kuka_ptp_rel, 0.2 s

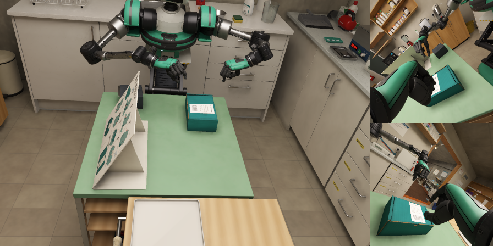R joints 64 41 -54 114 85 -33 -16, 500 61 990, 22 61 -76, 27 71 64, 17, tips 15 25 124, 15 69 126, 7 43 74, -10 40 66, -21 39 59. L joints 78 71 -55 91 133 -83 -69, 485 271 990, 2 -29 -96, -3 96 -29, 0, tips 21 -45 81, 17 -48 125, 6 -43 74, -10 -40 66, -22 -39 59. Torso joints 192. Base. Camera 1763 -23 1683, -80 8 -60, 3 100 9

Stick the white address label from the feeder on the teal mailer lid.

R: PTP_REL {A1 -0.02, A2 -0.01, A3 0.02, A4 -0.09, A5 0.14, A6 -0.01, A7 -0.15}
L: PTP_REL {A1 0.13, A2 0.33, A3 0.28, A4 0.13, A5 -0.15, A6 -0.54, A7 0.69}
